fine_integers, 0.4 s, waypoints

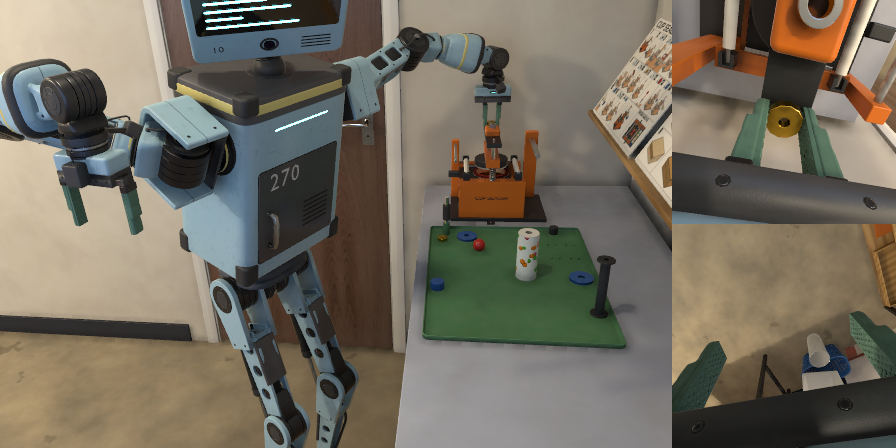R 126 -498 1234, 0 1 -100, 97 26 1, 110. L 154 845 1050, 0 0 -100, -88 -48 0, 27. Base. Camera 1004 -939 1627, -59 68 -43, 77 63 -7
12585,-49791,123404,-19139,-24892,-147,11000,15373,84472,105042,27015,-15956,-15,2694,0,0,0

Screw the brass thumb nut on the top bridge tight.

12589,-49800,123409,-19149,-24902,-130,11000,15374,84468,105042,17439,-26102,-19,1775,14,-10,-4
